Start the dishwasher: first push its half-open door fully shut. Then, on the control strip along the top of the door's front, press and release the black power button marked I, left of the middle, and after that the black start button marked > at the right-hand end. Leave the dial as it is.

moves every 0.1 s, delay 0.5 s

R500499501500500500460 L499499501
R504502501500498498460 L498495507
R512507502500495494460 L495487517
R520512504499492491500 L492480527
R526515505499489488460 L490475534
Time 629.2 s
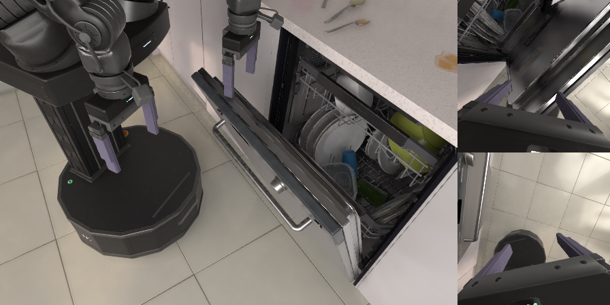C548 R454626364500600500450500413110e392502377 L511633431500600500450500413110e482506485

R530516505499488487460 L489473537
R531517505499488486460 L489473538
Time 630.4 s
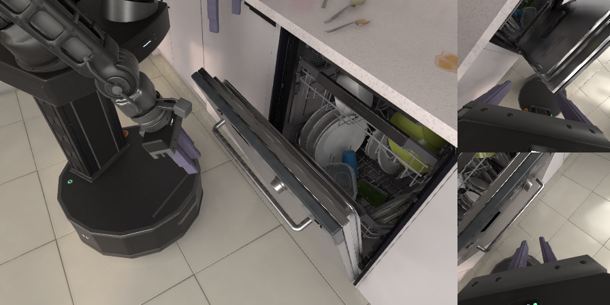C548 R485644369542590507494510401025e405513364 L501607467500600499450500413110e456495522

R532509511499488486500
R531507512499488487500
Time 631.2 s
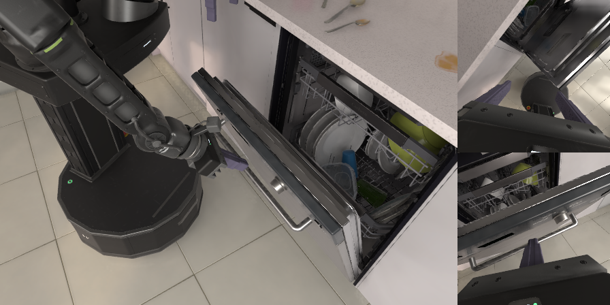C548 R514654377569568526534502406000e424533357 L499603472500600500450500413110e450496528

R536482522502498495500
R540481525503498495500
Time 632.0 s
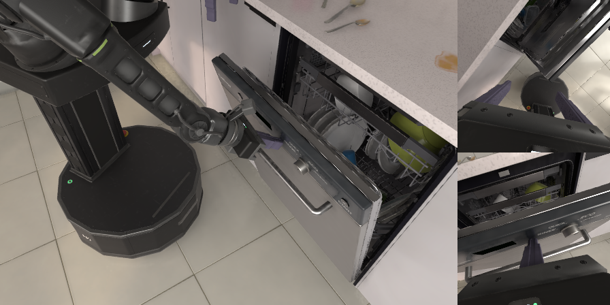C548 R536646390574558534542501409000e433540359 L499603472500600500450500413110e450496528

R541490527502497494500
R539492526502497495500
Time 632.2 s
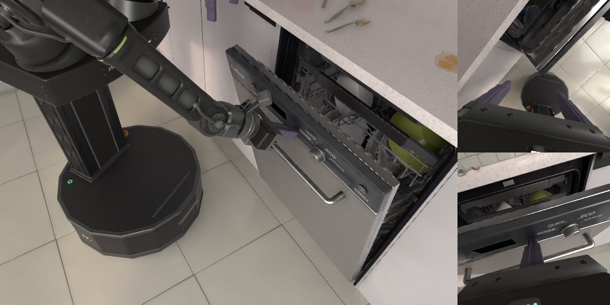C548 R545643395576554537544501410000e437542361 L499603472500600500450500413110e450496528

R533494522502498496500
R526496518
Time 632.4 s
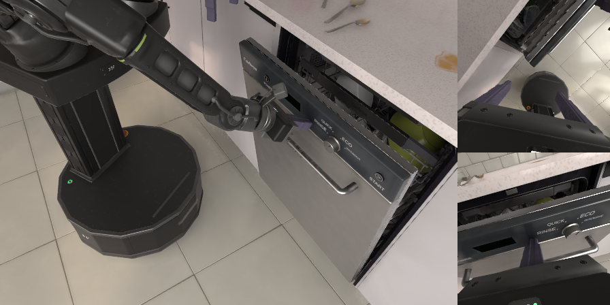C548 R555641401577550540546501411000e442546364 L499603472500600500450500413110e450496528

R518497512
R512497509500500499500 L499499500
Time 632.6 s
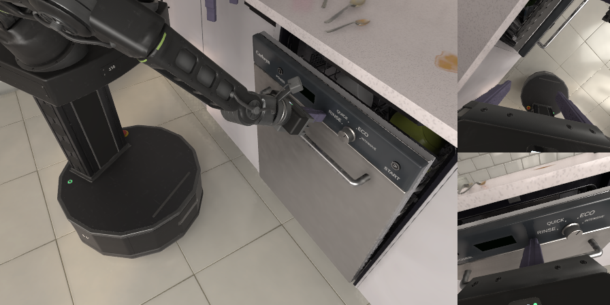C548 R564639406578546543548500412000e447550368 L499603472500600500450500413110e450496528

R508499505
R506499503
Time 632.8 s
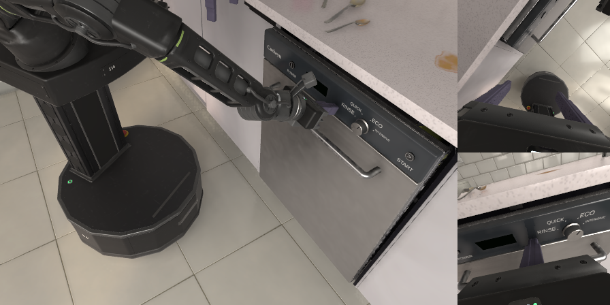C548 R572637411578542545550500413000e452554374 L499603472500600500450500413110e450496528

R504499502
hold
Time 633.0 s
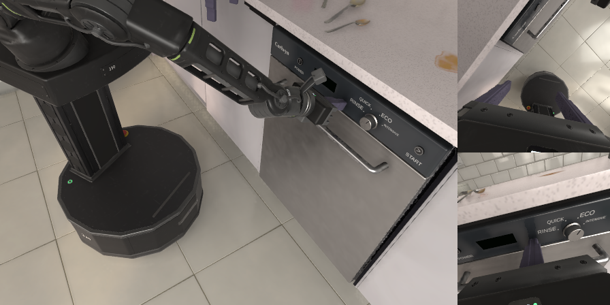C548 R577637414579541546550500414000e456557378 L499603472500600500450500413110e450496528

R504499501
hold
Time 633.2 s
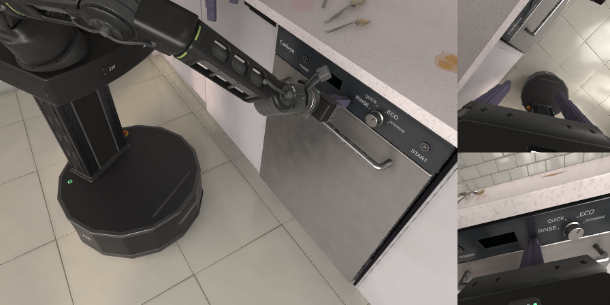C548 R580637416579541546551500414000e457558381 L500603472500600500450500413110e450496529

hold
hold
